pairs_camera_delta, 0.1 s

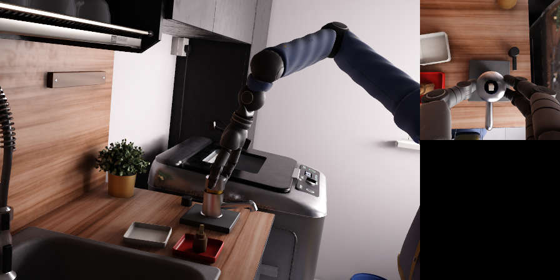R 19 114 1303, -37 89 28, 31 -16 94, 49, tips 0 -36 176, 15 36 178, -15 36 178. Camera 490, 11 -98 -19

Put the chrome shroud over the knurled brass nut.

position x=-1 y=+4 z=+1 rotation rx=+0.0 ry=+0.0 rz=+0.0 grip=-15 thumb thumb_x=+0 thumb_y=+34 thumb_z=-12 index index_x=+0 index_y=-27 index_z=-8 middle middle_x=+0 middle_y=-28 middle_z=-8
